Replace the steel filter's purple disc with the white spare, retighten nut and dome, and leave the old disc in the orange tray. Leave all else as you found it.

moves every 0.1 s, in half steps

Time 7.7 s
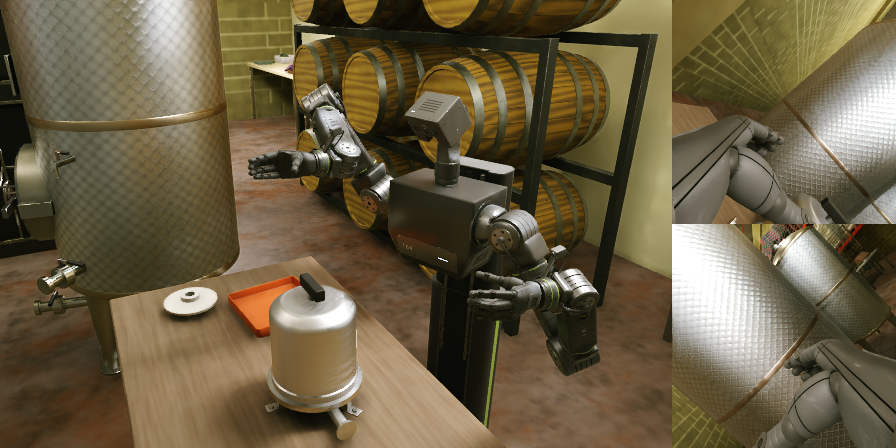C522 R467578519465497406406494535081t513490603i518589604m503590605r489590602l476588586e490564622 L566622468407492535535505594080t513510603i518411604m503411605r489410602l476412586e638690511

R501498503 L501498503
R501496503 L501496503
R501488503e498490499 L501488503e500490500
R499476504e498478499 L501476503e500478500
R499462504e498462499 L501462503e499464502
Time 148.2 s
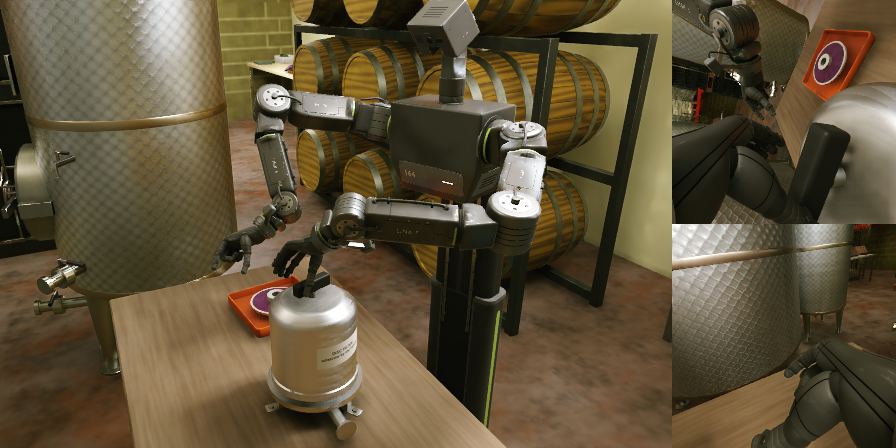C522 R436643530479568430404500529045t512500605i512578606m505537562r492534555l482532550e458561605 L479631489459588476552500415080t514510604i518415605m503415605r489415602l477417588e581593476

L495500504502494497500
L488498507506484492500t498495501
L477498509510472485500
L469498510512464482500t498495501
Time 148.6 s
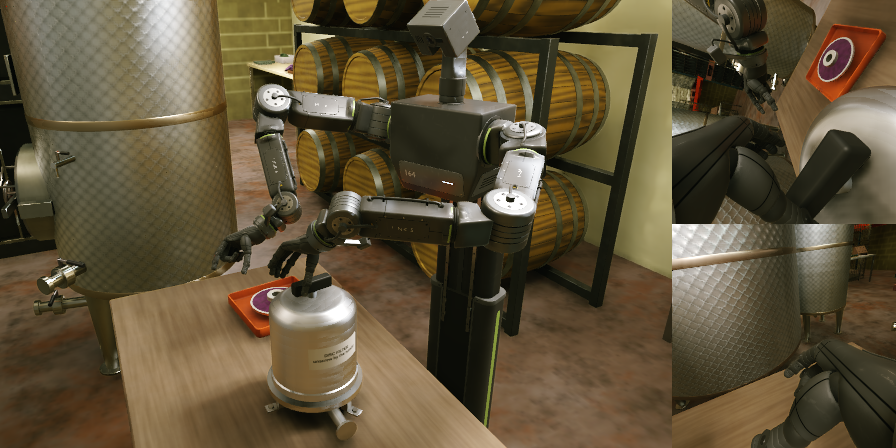C522 R436643529479568430404500529045t512500605i512578606m505537562r492534555l482532550e458561605 L477631489466591475560501420080t513508604i518415605m503415605r489415602l477417588e578592476

L463496516514462483500
L463496523516460484500
L465498530516460484500t499494502
L472498537517460485500t500494502
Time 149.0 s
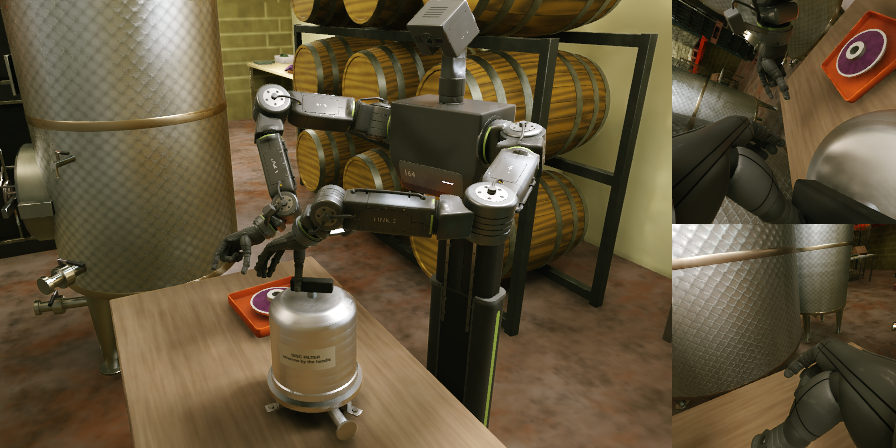C522 R436643530479568430404500529045t512500605i512578606m505537562r492534555l482532550e458561604 L471631492480595478576500435080t510508604i518415605m503415605r489415602l477417588e571590479

L485498540519460486500t501494502
L499500540521460487500t503494502
L512500535521460487500e494490501
L524500526521462490500t504497501
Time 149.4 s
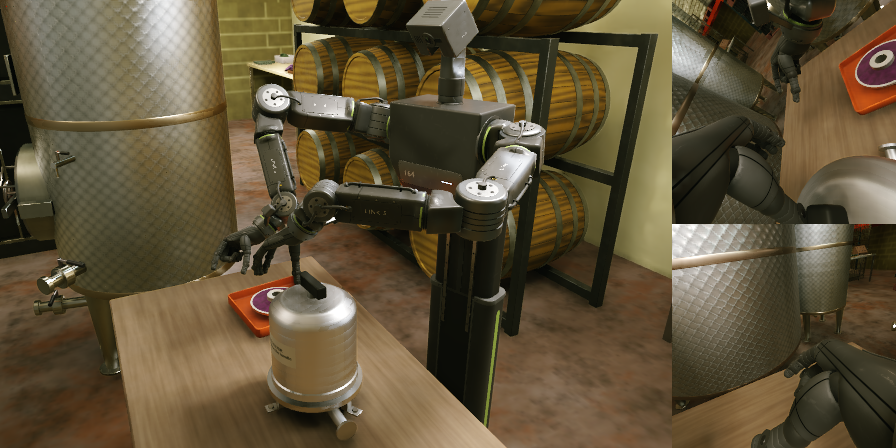C522 R436643530479568430404500529045t512500605i512578606m505537562r492534555l482532550e458561605 L471631499492599485588500453075t510503605i518415605m503415605r489415602l477417588e568588481

L525500517517468492500t505499501
L519498508511480495500t504501500
Lt504503500
L506498502503496499500t502504499
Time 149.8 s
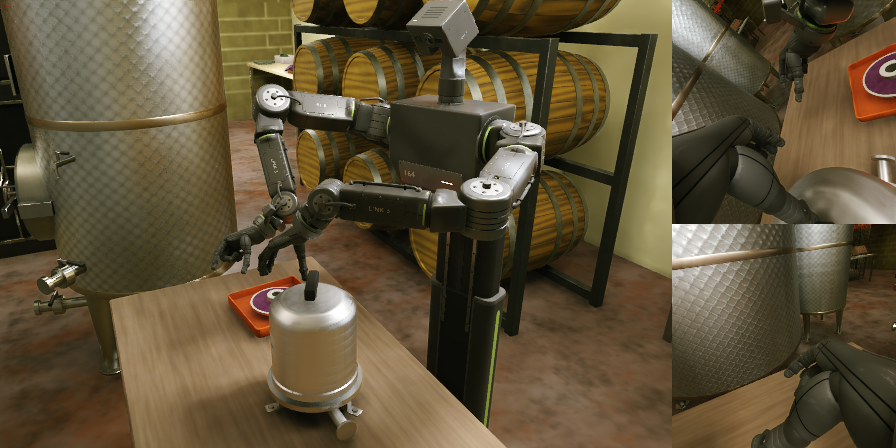C522 R436643530479568430404500529045t512500605i512578606m505537562r492534555l482532550e458561605 L474631500496599491593500463075t514502606i518415605m503415605r489415602l477417588e570587480

Lt500504499
Lt500505499
L506498499500498500500t500505499
L515498496507488497500t500505499
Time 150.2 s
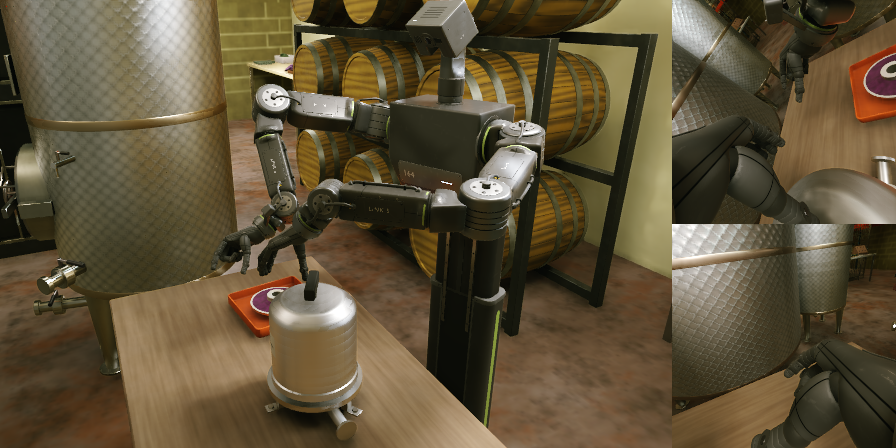C522 R436643530479568430404500529045t512500605i512578606m505537562r492534555l482532550e458561605 L473631500496600491593500464076t513504605i518415605m503415605r489415602l477417588e570588480

L526498491513476495500t500506498
L542498481519466494500
L553500468522462496500t500508498
L557500452524462497500t499509498
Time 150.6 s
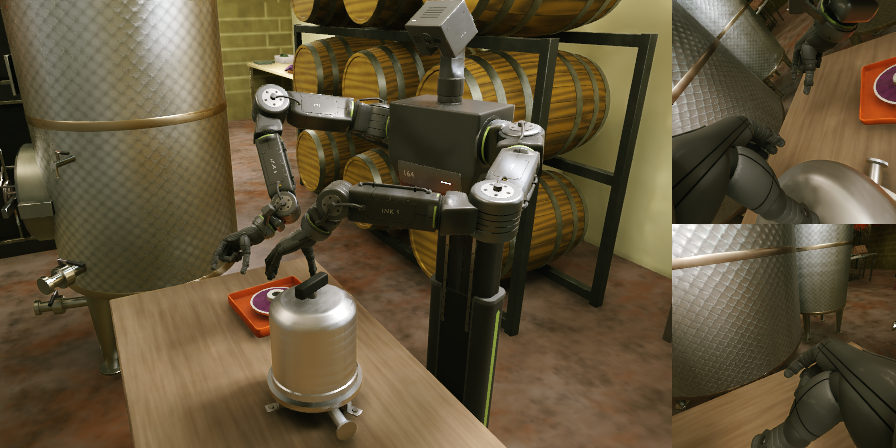C522 R435643530479568430404500529045t512500605i512578606m505537562r492534555l482532550e458561605 L479631498500600501598501481075t514502605i518415605m503415605r489415602l477417588e574588477

L551502436524462497500t499511497
L536502423524460497500t498510497
L516500416523460499500
L492502419524460500500t498503499
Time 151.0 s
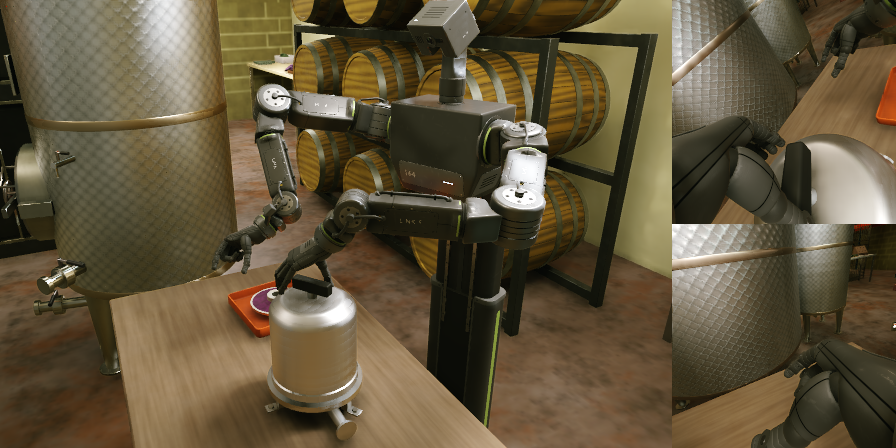C522 R436643530479568430404500529045t512500605i512578606m505537562r492534555l482532550e458561605 L484631486499599514600500503080t514512603i518415605m503415605r489415602l477417588e582590474

L473502426523462501500t498500500e485502507
L457502442522462503500t496498500
L450500456521462505500t496496501
L447500478522462507500t496494502
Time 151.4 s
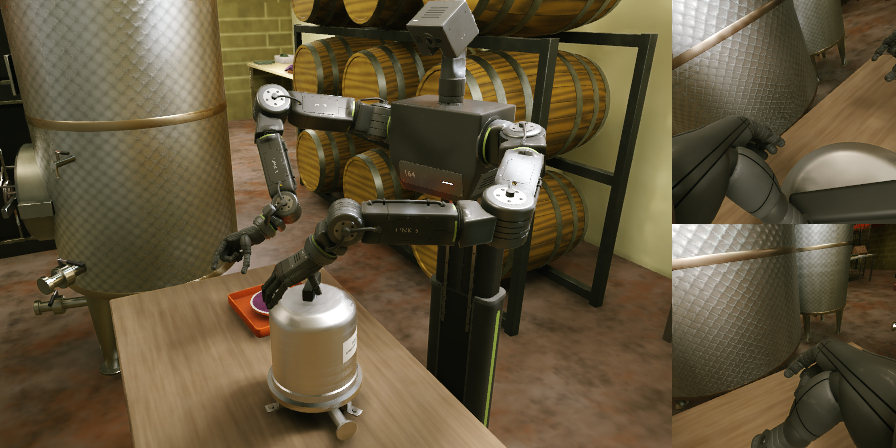C522 R436643530479568430404500529045t512500605i512578606m505537562r492534555l482532550e458561605 L477631477494596526597500524080t512513602i518415605m503415605r489415602l477417588e578590476

L450500499522460507500t497494502
L459500521520460509500t499493502
L472500537519460511500t500492502
L493502549521460512500t503491503
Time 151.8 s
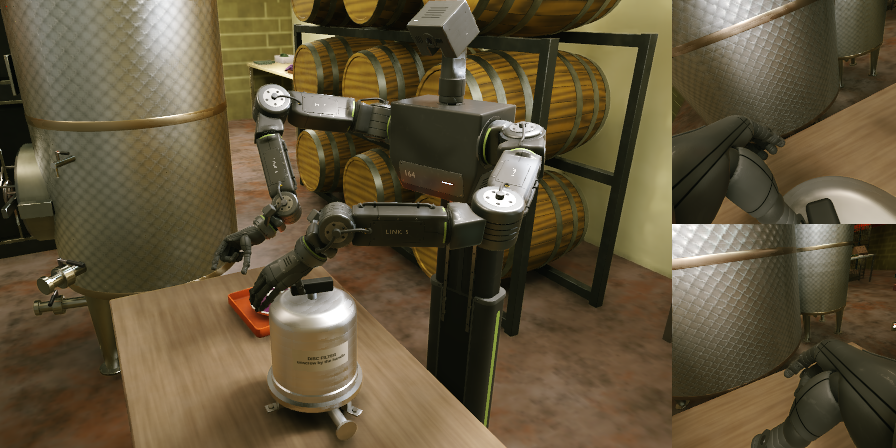C522 R436643529479568430404500529045t512500605i512578606m505537562r492534555l482532550e458561605 L470631479483592535589500545080t505509603i518415605m503415605r489415602l477417588e574591478

L512502554518464512500t506492503
L532502556515474510500t510495503
L547500552t509499501e545510484
L559500533t506501500e551502482
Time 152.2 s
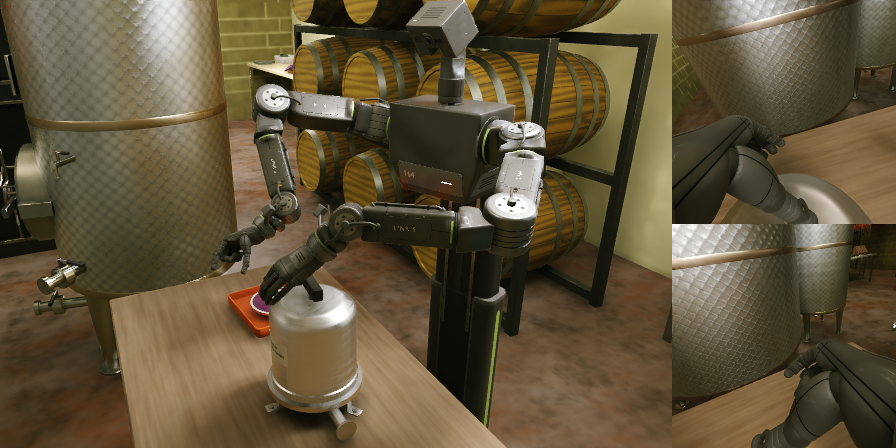C522 R436643530479568430404500529045t512500605i512578606m505537562r492534555l482532550e458561605 L474632487473588538582501557072t514499606i518415605m503415605r489415602l477417588e580594476

L565500518t504503499
L561502503t502509498
L552500495t498511498
L534500492500500500500t496510498
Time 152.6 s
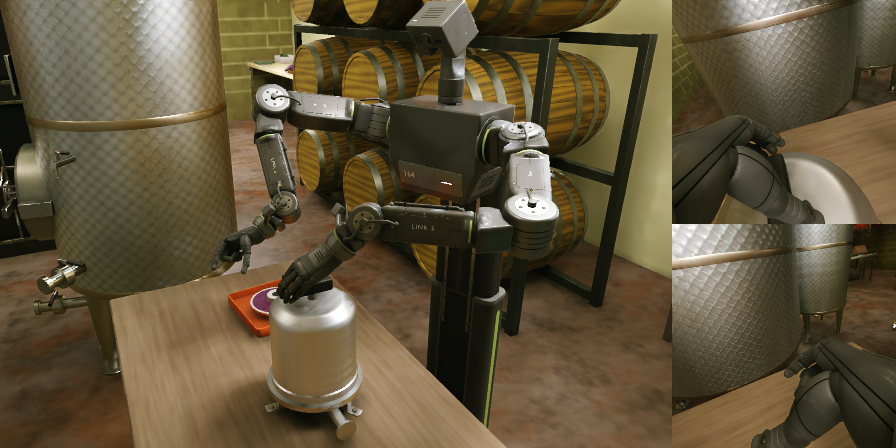C522 R436643530479568430404500529045t512500605i512578606m505537562r492534555l482532550e458561605 L483632488473588538582501557078t517505605i518415605m503415605r489415602l477417588e589594473

Lt495507498
Lt497501499
Lt498499500
hold
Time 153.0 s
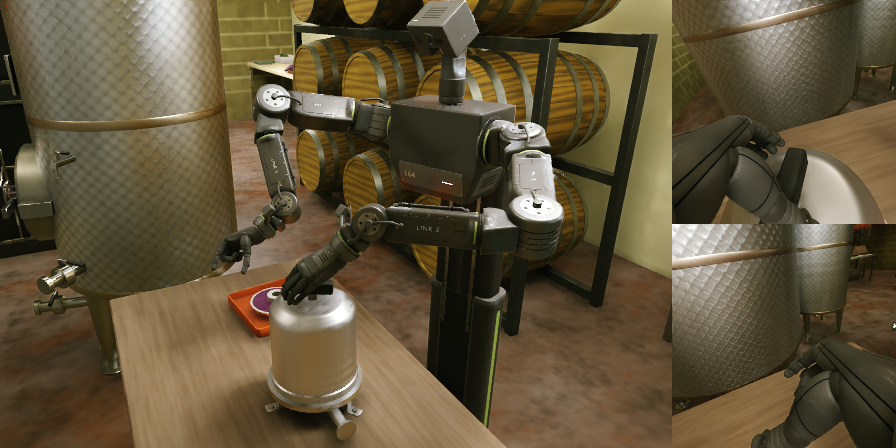C522 R436643530479568430404500529045t512500605i512578606m505537562r492534555l482532550e458561605 L484632487473588539582500557080t513508604i518415605m503415605r489415602l477417588e590594473

L503498502
L508498498498500499500
L516498491495500497500
L521498483492500494500
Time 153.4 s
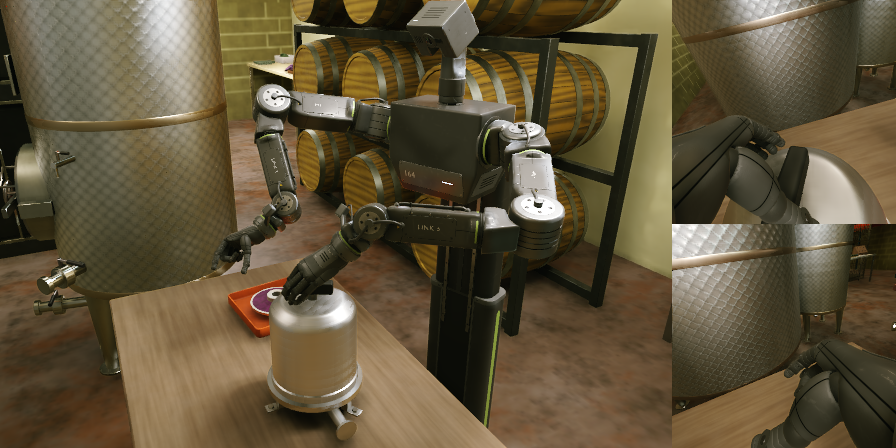C522 R436643530479568430404500529045t512500605i512578606m505537562r492534555l482532550e458561605 L485632487473589537582500557080t513507604i518415605m503415605r489415602l477417588e591594473

L523498474490502493500
L518500471492506494500t499499500
L511500466495510497500
L504502466498512499500t495499500
